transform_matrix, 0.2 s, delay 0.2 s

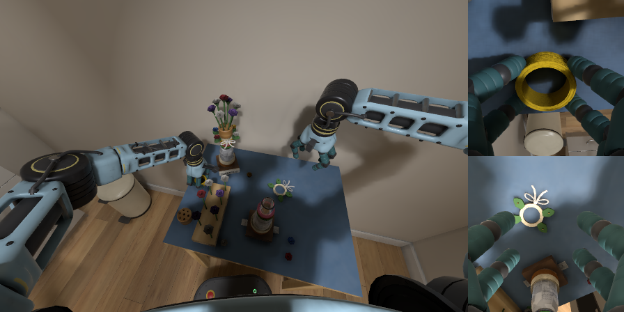R 453 -269 221, 9 -11 -99, -74 -67 0, 50, tips 19 -33 131, 19 33 131, -19 33 131, -19 -33 131. L 519 107 20, 0 0 -100, -92 38 0, 32, tips 19 25 130, 19 -24 131, -19 -25 131, -19 24 131. Base. Camera 130 -7 648, 63 -5 -78, -7 -100 0
right matrix: 0.664 -0.741 0.094 0.453 -0.734 -0.671 -0.107 -0.269 0.142 0.002 -0.990 0.221; gripper: 0.050; thumb: 0.019 -0.033 0.131; index: 0.019 0.033 0.131; middle: -0.019 0.033 0.131; ring: -0.019 -0.033 0.131
left matrix: -0.380 -0.925 -0.001 0.519 -0.925 0.380 0.002 0.107 -0.001 0.002 -1.000 0.020; gripper: 0.032; thumb: 0.019 0.025 0.130; index: 0.019 -0.024 0.131; middle: -0.019 -0.025 0.131; ring: -0.019 0.024 0.131
base: 0.000 0.000 0.000

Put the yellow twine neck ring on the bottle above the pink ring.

left matrix: -0.477 -0.879 0.000 0.508 -0.879 0.477 0.002 0.101 -0.002 0.001 -1.000 0.086; gripper: 0.017; thumb: 0.018 0.015 0.128; index: 0.019 -0.009 0.126; middle: -0.019 -0.008 0.126; ring: -0.019 0.008 0.126
